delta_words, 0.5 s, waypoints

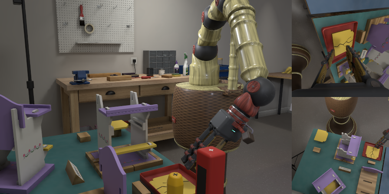R 148 339 718, -60 80 7, -75 -53 -39, 42. Camera 419, 0 19 98, 100 0 0

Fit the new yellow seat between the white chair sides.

R left 13 up 128 away 62 tipnear 4 ccw 8 tipright 4
